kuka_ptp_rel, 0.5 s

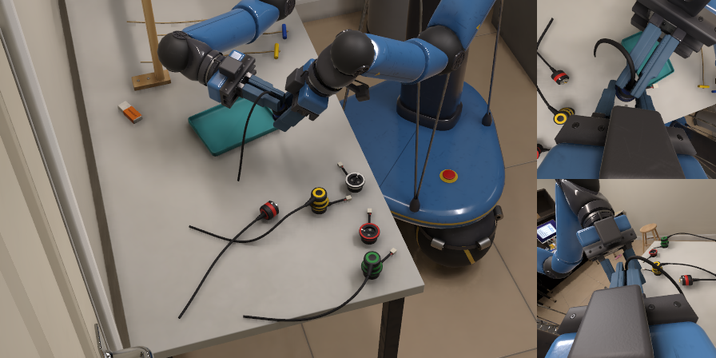R joints 6 34 77 85 -96 -60, 625 -48 164, 2 99 -12, 98 -4 -18, 8. L joints -14 39 90 33 -109 -36, 616 -37 123, 11 -56 -82, -92 -36 12, 37. Torso joints 493. Camera 1650 583 1311, -56 -36 -75, -50 87 -4

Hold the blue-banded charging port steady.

R: PTP_REL {A1 1.43, A2 0.34, A3 -0.18, A4 0.52, A5 -1.34, A6 0.05}
R: GRIP(23.1)
L: PTP_REL {A1 -0.05, A2 -0.15, A3 0.19, A4 -0.03, A5 -0.02, A6 0.04}
L: GRIP(27.5)
